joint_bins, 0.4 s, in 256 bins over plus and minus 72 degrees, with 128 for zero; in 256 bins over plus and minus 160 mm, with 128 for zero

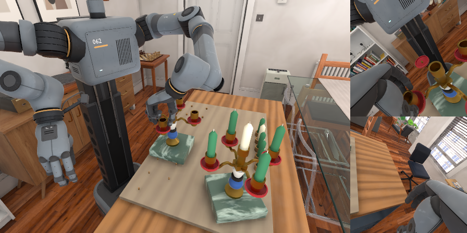R joints 106 121 -121 133 -125 56 -108, 418 -366 180, 0 1 -100, 88 -47 -1, 49, tips 16 14 123, 27 80 125, 6 80 124, -13 40 67. L joints 100 24 -106 61 -31 88 57, 476 -69 216, 1 1 -100, 97 25 1, 33, tips 17 -22 123, 26 -71 125, 6 -71 125, -13 -40 67. Torso joints 744. Base. Camera 869 -441 567, -57 63 -53, 75 67 -1

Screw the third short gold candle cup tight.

128 129 128 128 128 128 127 131 128 128 128 128 128 128 128 128 128 128 128 128 130 157 125 169 132 68 192 87 128 128 128 128 128 128 128 128 128 128 128 128 128 128 128 128
